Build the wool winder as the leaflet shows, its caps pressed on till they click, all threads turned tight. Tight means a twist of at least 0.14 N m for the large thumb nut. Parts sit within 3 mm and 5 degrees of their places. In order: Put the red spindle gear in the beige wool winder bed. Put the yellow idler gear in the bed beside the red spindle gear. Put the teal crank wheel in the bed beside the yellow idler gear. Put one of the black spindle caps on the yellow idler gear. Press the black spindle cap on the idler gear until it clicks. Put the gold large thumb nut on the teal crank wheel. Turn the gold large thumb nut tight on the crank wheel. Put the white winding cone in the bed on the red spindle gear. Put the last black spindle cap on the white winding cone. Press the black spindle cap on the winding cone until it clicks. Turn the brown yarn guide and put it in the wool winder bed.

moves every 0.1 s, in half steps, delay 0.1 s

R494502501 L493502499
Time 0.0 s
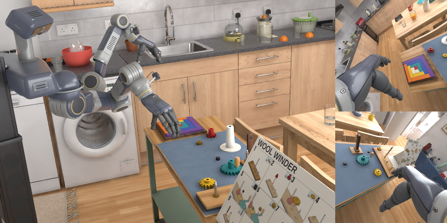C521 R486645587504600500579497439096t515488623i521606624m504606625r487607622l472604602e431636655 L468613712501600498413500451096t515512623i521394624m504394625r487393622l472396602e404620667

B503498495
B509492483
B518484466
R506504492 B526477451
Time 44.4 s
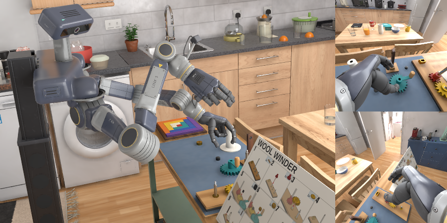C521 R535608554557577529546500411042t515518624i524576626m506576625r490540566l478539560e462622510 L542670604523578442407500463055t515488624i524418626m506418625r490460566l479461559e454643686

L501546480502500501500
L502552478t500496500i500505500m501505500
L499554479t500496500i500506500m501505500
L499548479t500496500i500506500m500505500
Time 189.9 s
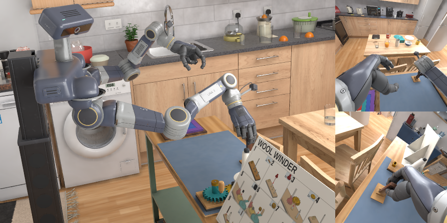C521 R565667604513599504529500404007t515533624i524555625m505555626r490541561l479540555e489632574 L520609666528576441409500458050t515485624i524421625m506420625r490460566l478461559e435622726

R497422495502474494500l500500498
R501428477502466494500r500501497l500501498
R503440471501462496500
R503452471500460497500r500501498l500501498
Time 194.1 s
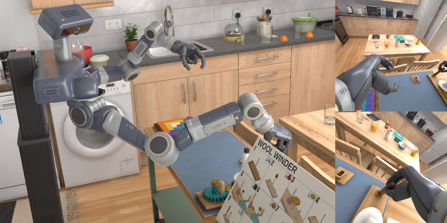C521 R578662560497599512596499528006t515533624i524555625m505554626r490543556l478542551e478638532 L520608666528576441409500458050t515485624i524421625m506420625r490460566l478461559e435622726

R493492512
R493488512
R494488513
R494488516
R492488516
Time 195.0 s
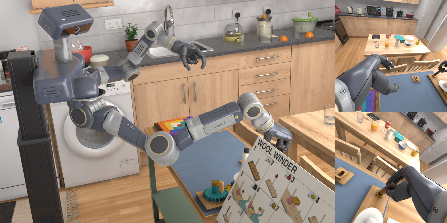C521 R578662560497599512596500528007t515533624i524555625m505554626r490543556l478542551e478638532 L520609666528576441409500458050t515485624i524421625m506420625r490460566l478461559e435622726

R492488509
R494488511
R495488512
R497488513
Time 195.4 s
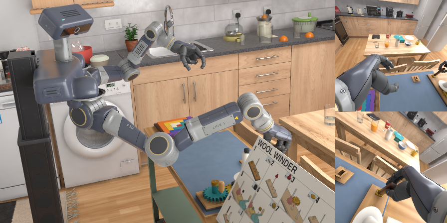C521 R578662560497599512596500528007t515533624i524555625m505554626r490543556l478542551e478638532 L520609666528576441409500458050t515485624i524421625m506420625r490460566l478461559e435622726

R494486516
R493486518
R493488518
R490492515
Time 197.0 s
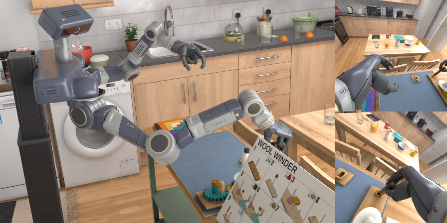C521 R578659560497599512596500528007t515533624i524555625m505554626r490543556l478542551e478636532 L520609666528576441409500458050t515485624i524421625m506420625r490460566l478461559e435622726

R490494515500496497500
R489498517
R490498515500496497500
R491496514
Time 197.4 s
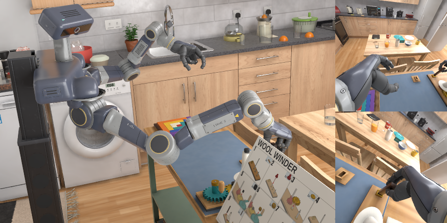C521 R578661561496599512596500528007t515533624i524555625m505554626r490543556l478542551e478637532 L520609666528576441409500458050t515485624i524421625m506420625r490460566l478461559e435622726

R491494514
R491494514
R491496514
R491496514
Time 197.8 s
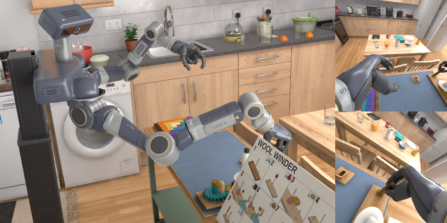C521 R578663561496599513596501528007t515533624i524555625m505554626r490543556l478542551e478638533 L520609666528576441409500458050t515485624i524421625m506420625r490460566l478461559e435622726

hold
R493490512
hold
hold
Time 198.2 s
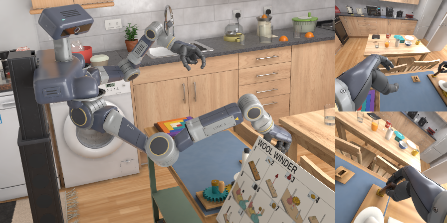C521 R578664560496599512596501528007t515533624i524555625m505554626r490543556l478542551e478639533 L520609666528576441409500458050t515485624i524421625m506420625r490460566l478461559e435622726

R493494515
R491502514
R491504514
R493502512
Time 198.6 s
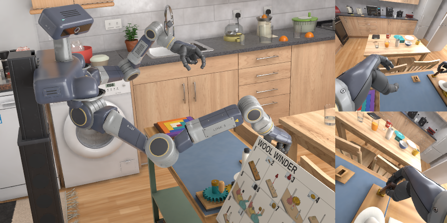C521 R578666561496599513596501528007t515533624i524555625m505554626r490543556l478542551e477640533 L520609666528576441409500458050t515485624i524421625m506420625r490460566l478461559e435622726

R493498512
hold
R491490514
hold
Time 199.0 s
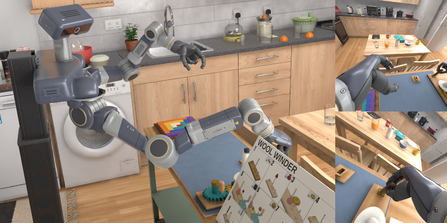C521 R578667560496599512596501528006t515533624i524555625m505554626r490543556l478542551e477641533 L520609666528576441409500458050t515485624i524421625m506420625r490460566l478461559e435622726

hold
Rt502517494i498491496m500493496
Rt500506499i499497499m500497499
Rt500499500i500501500m500501500
Rt500498500i500502500m500502500
Rt500497500i500503500m500503500
Rt500496500i500504500m500504500
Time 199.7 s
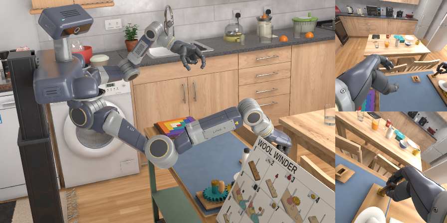C521 R578667561496599512596501528010t515531625i523556625m505556626r490543556l478542551e477641533 L520609666528576441409500458050t515485624i524421625m506420625r490460566l478461559e435622726

Rt500489500i500514500m500514500r500498503l501498502
Rt500483500i500516500m500521500r500499503l500499503
Rt500488500i500518500r500498506l500499504
Rm501510500r500500504l500499503
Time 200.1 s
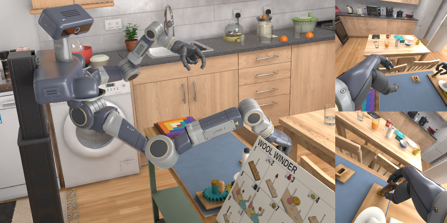C521 R578667561496599512596501528033t515520625i523568625m505569626r490542558l478541553e477641533 L520609666528576441409500458050t515485624i524421625m506420625r490460566l478461559e435622726

Rr500500503l501497504
Rr500500502l501498503
Rr500500502l501499503
Rr500500502
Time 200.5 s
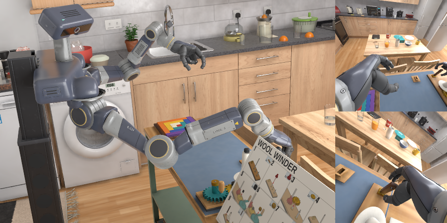C521 R578667561496599512596501528050t515514625i524579625m506579626r490541563l479538558e477641533 L520609666528576441409500458050t515485624i524421625m506420625r490460566l478461559e435622726

R493484512r500500502
R491472514l500501501
R490456515501498496500r500499501
R486430517507504498500r500499501
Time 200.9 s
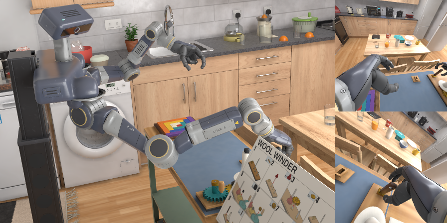C521 R578665561496599513596501528050t515514625i524579625m506579626r490541565l479539559e478639533 L520609666528576441409500458050t515485624i524421625m506420625r490460566l478461559e435622726

R479412519513512500500e531444525
R468404526519518502500
R457410530523520503500
R451422537527522502500
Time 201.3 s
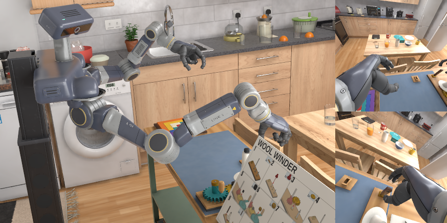C521 R574648563495597525599501515050t515514625i524579625m506579626r490540566l479539560e477634530 L520609666528576441409500458050t515485624i524421625m506420625r490460566l478461559e435622726

R446434544526522500500
R442446545526522500500
R441456547526524500500e505510512
R435464550527524499500
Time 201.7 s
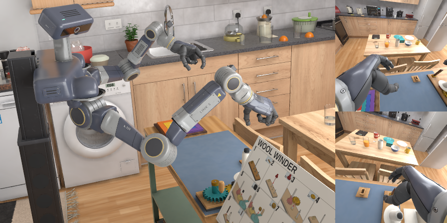C521 R564635572501591541600499500050t515514625i524579625m506579626r490540566l479539560e475637528 L520609666528576441409500458050t515485624i524421625m506420625r490460566l478461559e435622726

R430470554527524499500
R426478561527522499500
R427486564524520496500
R440494554518514497500
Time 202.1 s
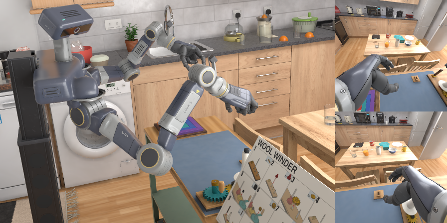C521 R550628584511582557598499481050t515514625i524579625m506579626r490540566l479539560e471645527 L520608666527576441409500458050t515485624i524421625m506420625r490460566l478461559e435622726

R458502538511508499500e509510523
R478504523506504499500
R488504511
R493502505502500501500
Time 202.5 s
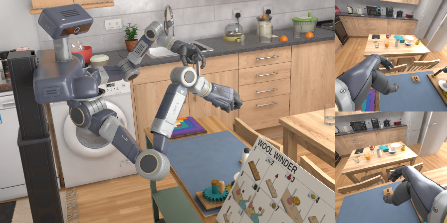C521 R542628594518576563596499473050t515514625i524579625m506579626r490540566l479539560e470650529 L520608666528576441409500458050t515485624i524421625m506420625r490460566l478461559e435622726

hold
hold
hold
hold
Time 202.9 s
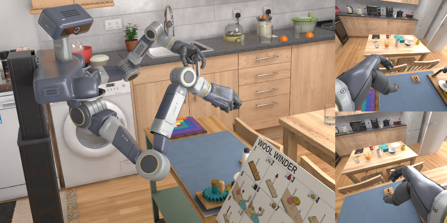C521 R541628594518576563596500473050t515514625i524579625m506579626r490540566l479539560e470650529 L520609666528576441409500458050t515485624i524421625m506420625r490460566l478461559e435622726

R496500499
hold
hold
hold
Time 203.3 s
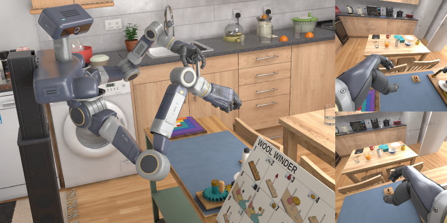C521 R541628594518576563596500473050t515514625i524579625m506579626r490540566l479539560e470650529 L520609666528576441409500458050t515485624i524421625m506420625r490460566l478461559e435622726

hold
hold
hold
hold
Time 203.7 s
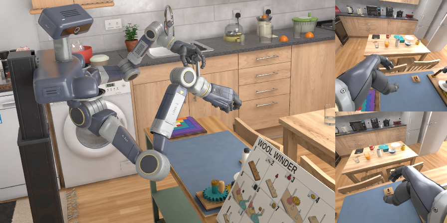C521 R541628594518576563596500473050t515514625i524579625m506579626r490540566l479539560e470650529 L520609666528576441409500458050t515485624i524421625m506420625r490460566l478461559e435622726

done
